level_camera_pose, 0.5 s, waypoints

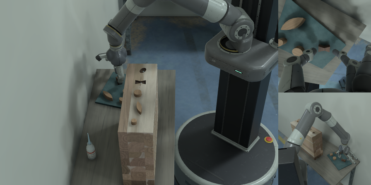R -161 1384 1665, -1 100 5, -26 -5 96, 51, tips 0 -38 176, 30 124 157, 0 36 178, -30 124 158. Base. Camera 1444, -3 67 74, 100 4 0
R460846666499600505474495596051t500500500i500500500m500500500r500500500 B500500500

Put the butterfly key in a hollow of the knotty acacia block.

R460851666499600505474495596051r500501500
